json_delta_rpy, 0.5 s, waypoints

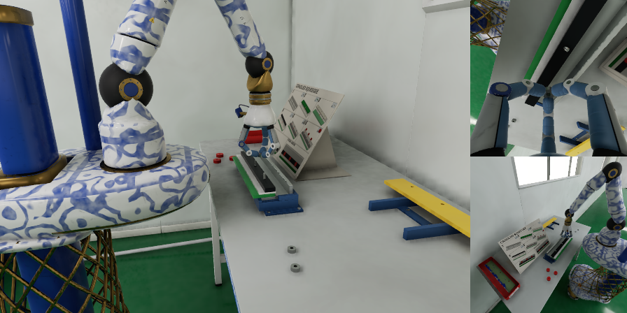R 384 102 117, 0 -1 -100, 100 -1 0, 12, tips 0 -14 132, 12 7 132, -12 7 132. Base. Camera 165 -772 406, 16 94 -30, 98 -18 -4

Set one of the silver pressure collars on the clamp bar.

{"arm": {"position": {"x": 0.3, "y": 170.7, "z": -3.4}, "rotation": {"roll": 0.4, "pitch": 0.0, "yaw": 0.1}, "grip": 0.00, "thumb": {"thumb_x": 0.0, "thumb_y": 4.8, "thumb_z": -2.7}, "index": {"index_x": -8.7, "index_y": -3.3, "index_z": -5.9}, "middle": {"middle_x": 8.9, "middle_y": -4.1, "middle_z": -5.7}}}
